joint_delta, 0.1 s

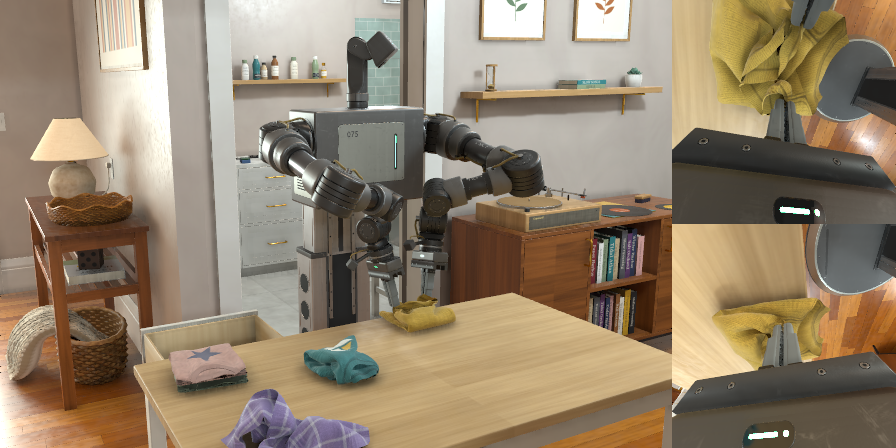R joints 80 6 -114 130 -71 -38 119, 323 -46 852, 15 20 -97, -99 0 -16, 2. L joints 80 7 -116 132 -70 -40 119, 321 60 851, 16 -21 -97, -99 0 -17, 3. Torso joints 780. Base. Camera 1855 -1007 1445, -87 45 -21, 46 89 -1

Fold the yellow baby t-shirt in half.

R477491483499497466510498 L478489485496497474509503 B500500500
